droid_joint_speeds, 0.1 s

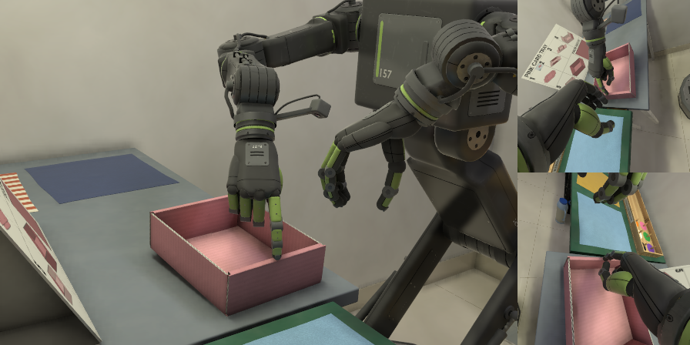R joints 78 0 -84 67 73 -59 9, 515 145 79, -6 -8 -99, 51 85 -10, 0, tips 33 78 95, 30 113 120, 5 41 64, -10 37 58, -22 37 55. L joints 76 72 -69 103 105 -65 -29, 461 293 173, 0 -1 -100, -55 84 0, 37, tips 15 -21 125, 21 -73 125, 4 -72 125, -13 -73 121, -28 -75 109. Torso joints 371. Base. Camera 981 828 438, -53 -79 -31, -84 54 3

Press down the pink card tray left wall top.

[0.05, -0.03, 0.04, -0.04, 0.04, -0.05, -0.02, 1.00, 0.000, 0.000, 0.000, 0.000, 0.000, 0.000, 0.000, 0.000, 0.000, 0.000, 0.000, 0.000, 0.000, 0.000, 0.000, 0.00, 0.00, 0.00, 0.00, 0.00, 0.00, 0.00, 0.62, 0.000, 0.000, 0.000, 0.000, 0.000, 0.000, 0.000, 0.000, 0.000, 0.000, 0.000, 0.000, 0.000, 0.000, 0.000, 0.000, 0.000, 0.000, 0.00]
